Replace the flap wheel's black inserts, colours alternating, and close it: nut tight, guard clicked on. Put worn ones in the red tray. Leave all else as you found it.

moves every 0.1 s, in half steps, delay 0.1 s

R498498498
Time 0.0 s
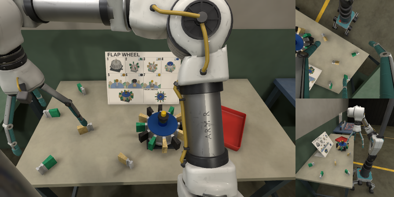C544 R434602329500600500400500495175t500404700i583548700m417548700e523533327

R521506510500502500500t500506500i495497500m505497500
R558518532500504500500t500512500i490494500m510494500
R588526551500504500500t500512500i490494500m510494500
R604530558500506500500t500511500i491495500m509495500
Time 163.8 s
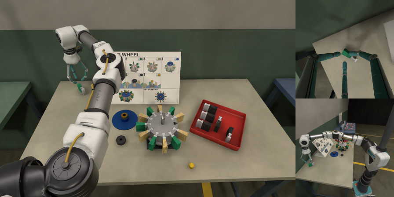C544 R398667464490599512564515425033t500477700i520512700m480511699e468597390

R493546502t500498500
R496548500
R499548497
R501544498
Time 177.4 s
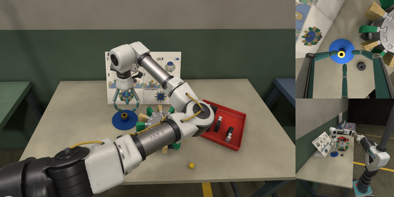C544 R477666404500600501513501401054t500467700i529517700m471516699e541613344

R481528503
hold
hold
R499498497
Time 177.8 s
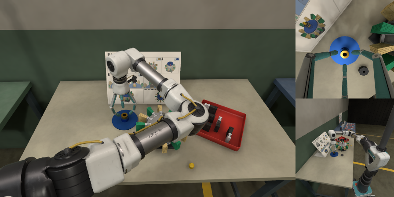C544 R473672405500600500524500403054t500467700i529517700m471516699e538617347

hold
R499506497
R499522497
R499536497
R497542497
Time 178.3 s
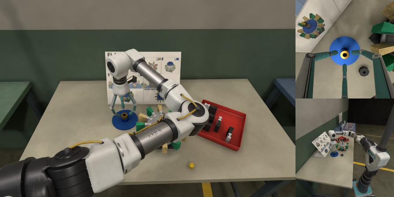C544 R473674405500600500524500403054t500467700i529517700m471516699e539617347

R497542497
R499542497
R498532499
R499518497
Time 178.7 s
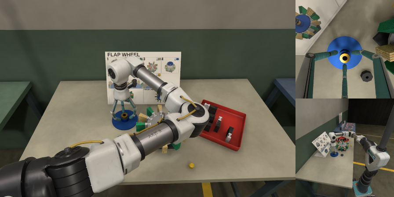C544 R473682405500600500524500403054t500467700i529517700m471516699e539618346

hold
hold
hold
Rt500503500i497498500m502499500
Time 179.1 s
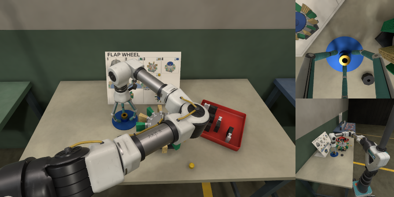C544 R473685405500600500524500403054t500467700i529517700m471516699e539618346

Rt500506500i495497500m504498500
hold
Rt500506500i495497500m504498500
Rt500505500i496498500m504498500
Rm504498500
